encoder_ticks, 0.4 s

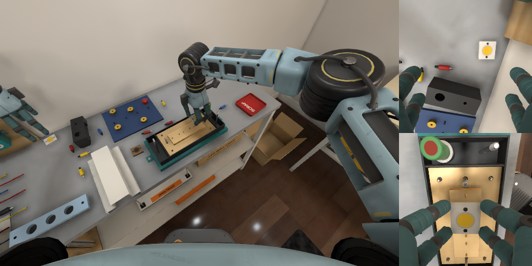R joints 95 4 -106 65 -78 78 24, 523 14 902, -1 -1 -100, -82 -57 1, 32, tips 19 -24 130, 19 24 130, -19 24 130, -19 -24 131. L joints 89 77 -91 72 -89 89 40, 459 554 933, -1 -2 -100, 70 71 -2, 102, tips 18 59 131, 19 -59 131, -19 -59 131, -19 59 131. Torso joints 676. Base. Head 0 55. Camera 126 3 1365, 57 0 -82, 0 -100 0
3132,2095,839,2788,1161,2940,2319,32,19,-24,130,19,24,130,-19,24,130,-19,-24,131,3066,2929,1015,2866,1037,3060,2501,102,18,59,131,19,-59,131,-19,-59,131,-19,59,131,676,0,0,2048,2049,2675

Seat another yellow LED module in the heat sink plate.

3107,2094,823,2790,1139,2905,2326,17,19,-21,130,19,19,129,-19,17,129,-19,-18,129,2979,2883,954,2753,1076,2917,2430,102,18,59,131,19,-59,131,-19,-59,131,-19,59,131,678,0,0,2048,2049,2674
